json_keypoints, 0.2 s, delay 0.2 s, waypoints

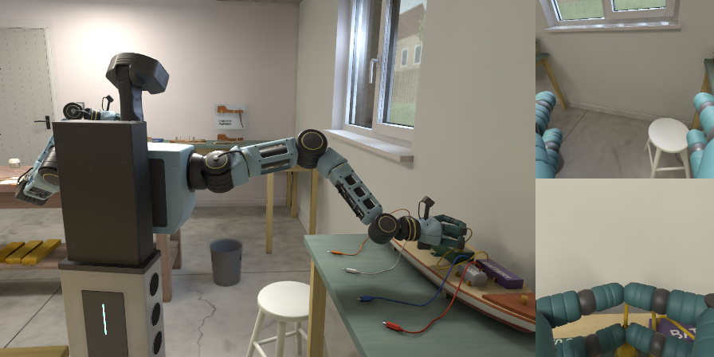R 30 -903 148, 9 -100 -1, -100 -9 1, 0, tips 19 -7 108, 19 6 108, -19 8 109, -19 -7 108. L 453 179 370, 50 -83 -23, -86 -49 -10, 112, tips 19 66 131, 19 -66 131, -19 -66 131, -19 66 131. Camera -893 -456 476, 97 9 -22, 9 -100 2
{"right": {"points": [18.8, -784.0, 149.2, 39.9, -902.5, 147.5, 20.0, -904.4, 147.6], "thumb": [18.6, -6.9, 108.2], "index": [18.6, 6.2, 108.3], "middle": [-18.6, 7.6, 109.0], "ring": [-18.6, -6.6, 108.1]}, "left": {"points": [392.7, 278.7, 397.2, 396.0, 146.1, 363.4, 509.8, 211.0, 376.4], "thumb": [18.6, 66.1, 131.0], "index": [18.6, -66.2, 131.0], "middle": [-18.6, -66.2, 131.0], "ring": [-18.6, 66.2, 131.0]}}

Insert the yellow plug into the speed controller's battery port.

{"right": {"points": [19.3, -782.8, 150.3, 48.3, -900.7, 147.1, 11.5, -903.9, 147.0], "thumb": [18.6, -16.4, 108.4], "index": [18.6, 17.2, 109.3], "middle": [-18.6, 19.4, 108.8], "ring": [-18.6, -17.6, 109.1]}, "left": {"points": [392.5, 275.8, 397.9, 396.6, 143.3, 363.8, 510.0, 208.9, 377.0]}}
